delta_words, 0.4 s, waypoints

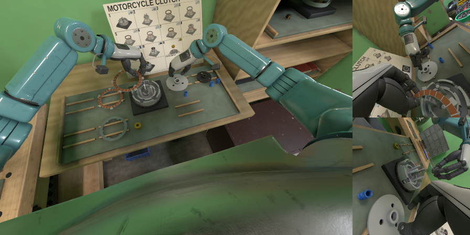R 4 452 459, -15 94 31, -95 -5 -30, 20, tips 16 21 124, 16 69 124, 6 43 72. L -149 385 396, 4 100 5, -76 7 -64, 4, tips 14 -38 124, 24 -57 125, 5 -57 125. Base. Camera 530, 0 89 46, 100 0 0

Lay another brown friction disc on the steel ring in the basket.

R right 0 open 6t500497501i499505501m500500503 L right 49 down 34 away 12 ccw 5 close 4t500484494i499506498m500510495 B500500500
